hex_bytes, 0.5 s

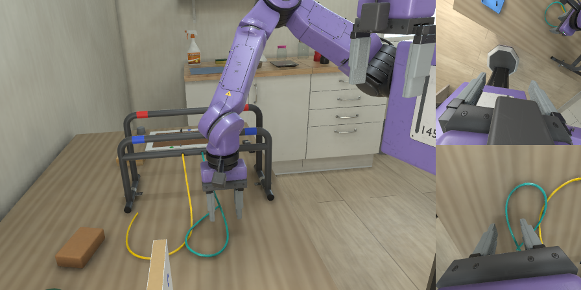R -2 429 632, 1 100 0, -100 0 -9, 50. L 251 117 510, 0 100 0, -39 0 92, 94. Base. Camera 487, -2 38 92, 100 4 0

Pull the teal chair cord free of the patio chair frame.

8A474731D7DE7FD7FB783800800800800800800000800800800
